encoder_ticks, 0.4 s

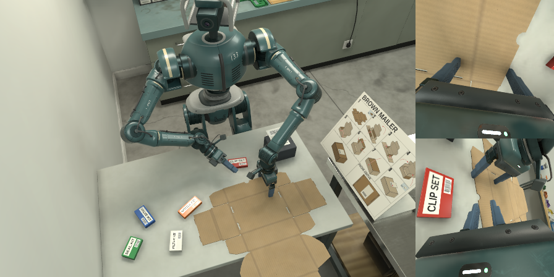R joints 70 41 -122 120 -24 -43 -147, 400 -35 64, 61 61 -51, 61 4 79, 25. L joints 87 16 -124 79 -87 55 -24, 486 84 14, 2 0 -100, -100 -4 -2, 103. Torso joints 460. Base. Camera 1217 -277 1284, -64 11 -76, 25 96 -8
2843,2516,659,3413,1772,1564,377,25,3038,2227,642,2947,1056,2675,1773,103,460,0,0,2048

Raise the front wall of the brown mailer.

2846,2515,659,3411,1776,1567,377,25,2991,2200,696,2803,1193,2788,1609,99,459,0,0,2048
